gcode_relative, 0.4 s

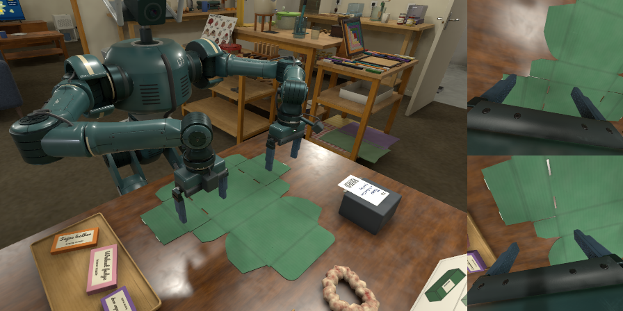R 501 -146 847, -1 4 -100, 1 100 4, 110. L 509 146 856, 1 -7 -100, -1 -100 7, 110. Base. Camera 910 -438 1314, -61 58 -54, 68 73 2

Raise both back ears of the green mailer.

T1 G91 G1 X-0.9 Y10.6 Z-64.8 A0.3 B0.3 C0.0 S100.0
T2 G91 G1 X0.6 Y-9.7 Z-65.8 A0.2 B-0.3 C0.1 S100.0
